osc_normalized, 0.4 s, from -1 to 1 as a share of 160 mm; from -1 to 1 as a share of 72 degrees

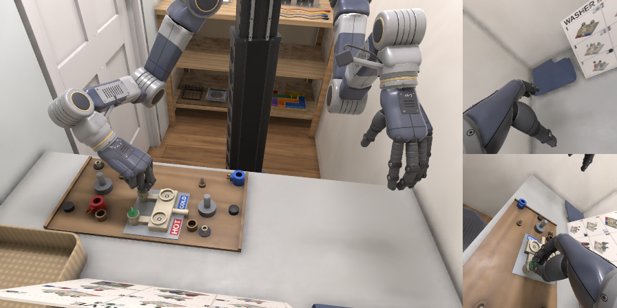R 405 -394 72, -1 2 -100, 45 89 2, 0, tips 15 38 124, 25 52 125, 6 55 125, -10 42 58, -22 41 53. L 582 80 256, 1 -1 -100, -100 2 -1, 96, tips 15 12 123, 21 -106 124, 4 -106 125, -13 -107 122, -28 -104 102. Base. Camera 965 -286 657, -73 15 -67, 17 99 4

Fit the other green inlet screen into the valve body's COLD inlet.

[0.002, -0.004, -0.049, 0.000, 0.000, 0.000, 1.00, 0.000, 0.000, 0.000, 0.000, 0.000, 0.000, 0.000, 0.000, 0.000, 0.000, 0.000, 0.000, 0.000, 0.000, 0.000, 0.000, 0.000, 0.000, 0.000, 0.000, 0.000, -1.00, 0.000, 0.000, 0.000, 0.000, 0.000, 0.000, 0.000, 0.000, 0.000, 0.000, 0.000, 0.000, 0.000, 0.000, 0.000, 0.000, 0.000, 0.000]
